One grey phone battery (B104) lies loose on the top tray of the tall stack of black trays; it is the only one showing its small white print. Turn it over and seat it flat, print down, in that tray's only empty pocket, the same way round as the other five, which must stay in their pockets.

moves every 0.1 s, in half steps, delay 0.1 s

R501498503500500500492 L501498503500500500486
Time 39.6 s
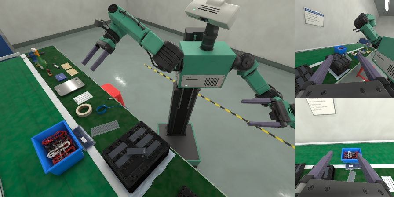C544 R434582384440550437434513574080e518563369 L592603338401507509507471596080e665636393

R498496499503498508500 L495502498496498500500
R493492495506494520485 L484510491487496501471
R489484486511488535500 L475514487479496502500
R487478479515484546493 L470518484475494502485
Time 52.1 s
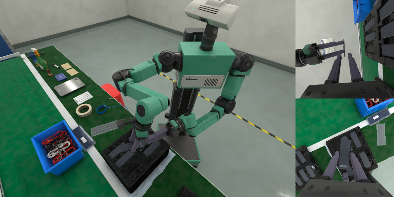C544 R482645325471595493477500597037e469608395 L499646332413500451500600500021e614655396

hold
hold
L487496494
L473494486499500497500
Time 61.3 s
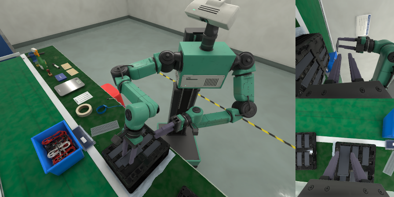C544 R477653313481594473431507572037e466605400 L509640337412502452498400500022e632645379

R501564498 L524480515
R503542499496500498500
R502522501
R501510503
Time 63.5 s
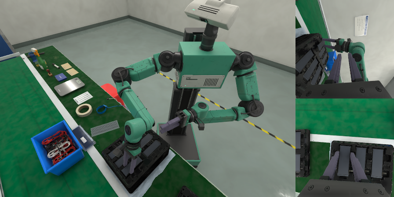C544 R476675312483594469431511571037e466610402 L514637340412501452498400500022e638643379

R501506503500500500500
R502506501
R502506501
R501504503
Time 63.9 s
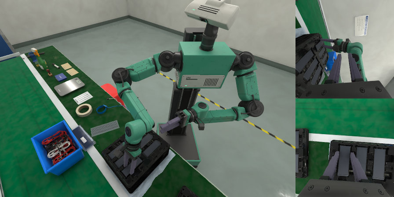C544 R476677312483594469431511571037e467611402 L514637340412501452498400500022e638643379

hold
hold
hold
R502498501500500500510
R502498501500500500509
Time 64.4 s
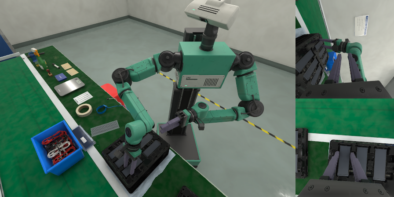C544 R476678312483594469431511571037e467611402 L514637340412501452498400500022e638643379

hold
hold
R503488503
R505472504
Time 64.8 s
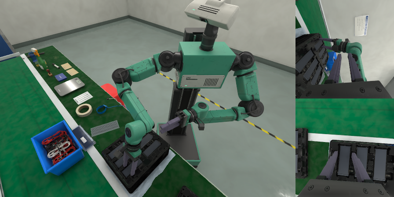C544 R476678312483594469431511571046e467611402 L514637340412501452498400500022e638643379

R505452509
R508434512
R510426517500500500517
R511424520
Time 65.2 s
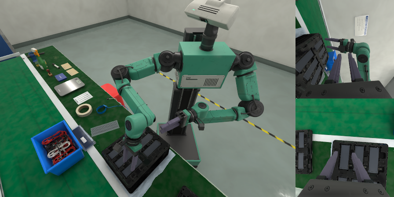C544 R477667314483594469431511571046e465608403 L514637340412501452498400500022e638643379

R511432520502500501529
R509448515
R507466510
hold
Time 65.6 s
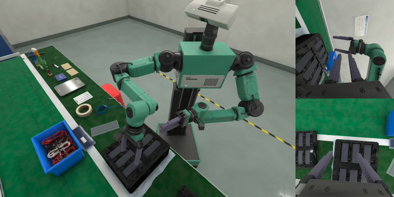C544 R479655317483594469430511571080e464604406 L514637340412501452498400500022e638643379

hold
hold
hold
hold
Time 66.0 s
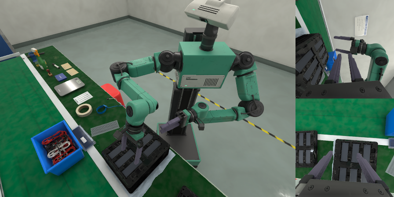C544 R479653317483594469430511571080e464604406 L514637340412501452498400500022e638643379

hold
hold
hold
hold
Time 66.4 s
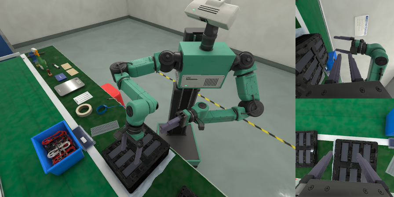C544 R479653317483594469430511571080e464604406 L514637340412501452498400500022e638643379

hold
hold
hold
hold
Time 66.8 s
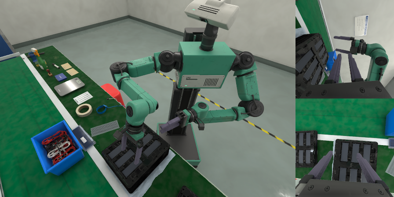C544 R479653317483594469430511571080e464604406 L514637340412501452498400500022e638643379

done
